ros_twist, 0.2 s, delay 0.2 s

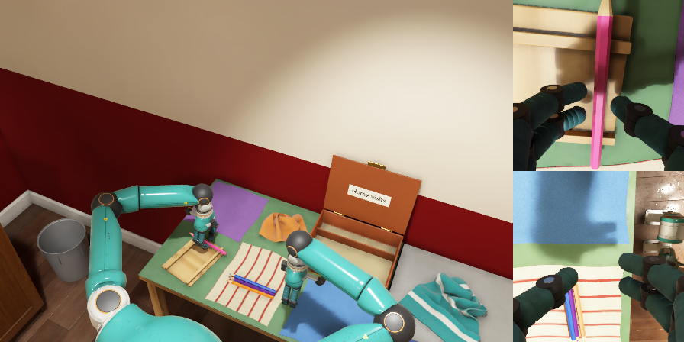R 410 -181 159, 0 0 -100, -100 0 0, 34, tips 0 -26 145, 12 25 147, -12 25 147. L 560 211 38, 0 0 -100, 99 -17 0, 20, tips 0 19 145, 12 -18 147, -12 -18 147. Base. Camera -341 -406 1336, 68 32 -66, 43 -90 0

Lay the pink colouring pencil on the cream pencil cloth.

right_twist: {linear: {x: 0.000, y: 0.000, z: 0.000}, angular: {x: 0.00, y: 0.00, z: 0.00}}
right_gripper: {position: 0.034}
right_thumb: {thumb_x: 0.000, thumb_y: 0.000, thumb_z: 0.000}
right_index: {index_x: 0.000, index_y: 0.000, index_z: 0.000}
right_middle: {middle_x: 0.000, middle_y: 0.000, middle_z: 0.000}
left_twist: {linear: {x: 0.000, y: 0.000, z: 0.000}, angular: {x: 0.00, y: 0.00, z: 0.00}}
left_gripper: {position: 0.018}
left_thumb: {thumb_x: 0.000, thumb_y: -0.008, thumb_z: 0.000}
left_index: {index_x: 0.000, index_y: 0.009, index_z: 0.000}
left_middle: {middle_x: 0.000, middle_y: 0.009, middle_z: 0.000}
cmd_vel: {linear: {x: 0.000, y: 0.000}, angular: {z: 0.00}}
